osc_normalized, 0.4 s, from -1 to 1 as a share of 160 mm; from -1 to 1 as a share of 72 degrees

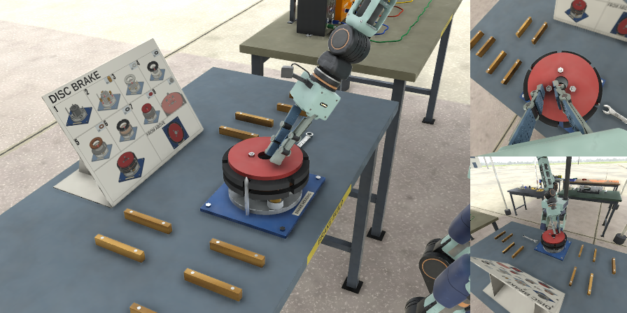R 493 259 141, 40 38 -83, 69 -73 0, 23. Base. Camera 102 1173 758, 40 -74 -53, -89 -46 -3

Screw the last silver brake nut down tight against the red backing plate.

[0.011, 0.013, 0.010, -0.067, 0.074, 0.002, 0.66, 0.000, 0.000, 0.000]
